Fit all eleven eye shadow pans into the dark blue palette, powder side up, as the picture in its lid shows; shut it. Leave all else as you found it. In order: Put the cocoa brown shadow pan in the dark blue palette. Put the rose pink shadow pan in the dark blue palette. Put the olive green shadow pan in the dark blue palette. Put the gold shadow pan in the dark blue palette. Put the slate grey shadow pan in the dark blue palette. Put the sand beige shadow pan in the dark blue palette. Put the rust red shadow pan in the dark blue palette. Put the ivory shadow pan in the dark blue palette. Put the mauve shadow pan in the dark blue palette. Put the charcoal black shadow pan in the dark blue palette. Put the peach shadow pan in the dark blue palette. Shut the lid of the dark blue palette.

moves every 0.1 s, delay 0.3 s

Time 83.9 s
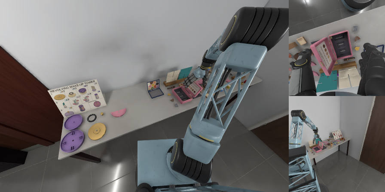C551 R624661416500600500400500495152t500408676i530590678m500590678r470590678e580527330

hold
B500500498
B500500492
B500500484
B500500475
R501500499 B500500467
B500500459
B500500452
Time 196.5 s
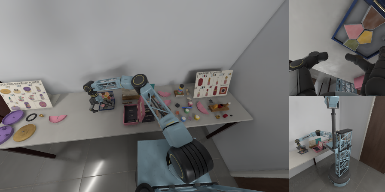C551 R390716377506596474582510557048t500463658i530624657m500534661r470624657e496622373

R528483506503527499500
R535482507504535498500
R539484508504539498500
R541485509504541498500
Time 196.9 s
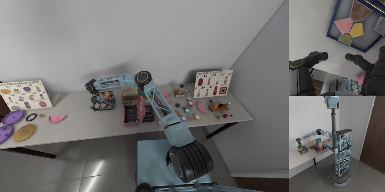C551 R395711379501597476591509541048t500463658i530624657m500534661r470624657e503617376

R542487509503541497500
R541487509503541496500
R541488509502541496500
R541488509502541496500
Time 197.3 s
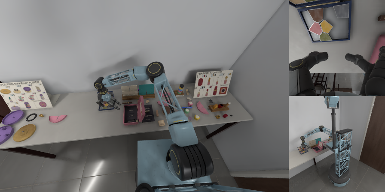C551 R411705382493598484599505488048t500463658i530624657m500534661r470624657e522602380

R542490509501541495500
R542490509500541495500
R542491510500541495500
R542491511499541495500
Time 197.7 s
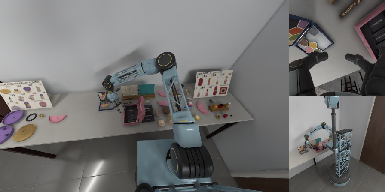C551 R427700386490599493577503436048t500463658i530624657m500534661r470624657e536585378

R542491511499542494500
R542490511498541495500
R543490512497541495500
R544491514497541496500
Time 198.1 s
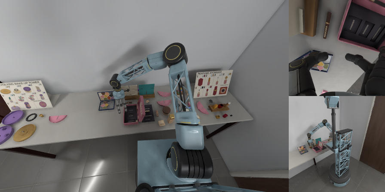C551 R444697390493600497529499404048t500463658i530624657m500534661r470624657e545570373

R543492516496541496500
R544491517495540496500
R546491519495540497500
R547491520495540498500
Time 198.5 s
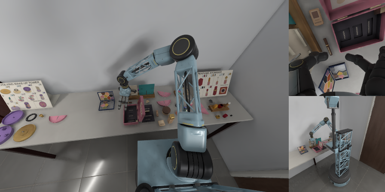C551 R462693395497600496471496404048t500463658i530624657m500534661r470624657e551559366

R549493518494540499500
R552493518494539499500
R557495514494538500500
R559496510495535501500e539491484
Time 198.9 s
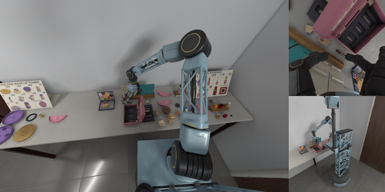C551 R480690402496599491424491436048t500463658i530624657m500534661r470624657e560552361

R556499505496530502500e547499487
R548502502496524502500e550506490
R534503500497516501500e540508494
R521503499499509501500e526507496
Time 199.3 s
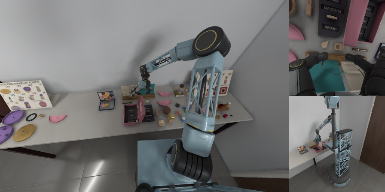C551 R503688407489599487402487483048t500463658i530624657m500534661r470624657e574548355

R509502499500503500500e512504498
Re503502499
hold
hold
